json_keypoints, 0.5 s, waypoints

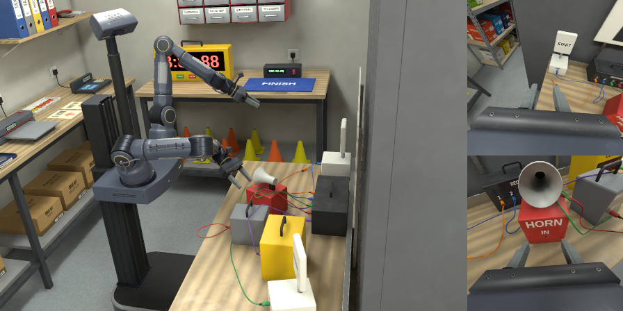R 513 -4 902, 73 -38 -57, -46 -89 0, 64. L 507 364 1147, 81 14 -57, 17 -99 0, 32. Base. Camera 1005 -1769 1957, -26 86 -45, 97 25 -8
{"right": {"points": [425.0, 41.9, 970.3, 532.0, 33.9, 902.0, 493.1, -41.0, 901.8]}, "left": {"points": [410.0, 347.0, 1215.4, 511.5, 338.2, 1147.0, 502.6, 389.1, 1146.7]}, "base": [0.0, 0.0, 0.000]}

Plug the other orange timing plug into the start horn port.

{"right": {"points": [435.5, 35.8, 935.8, 542.5, 28.0, 867.4, 503.7, -46.9, 867.3]}, "left": {"points": [409.9, 347.2, 1215.5, 511.4, 338.4, 1147.1, 502.5, 389.3, 1146.8]}}
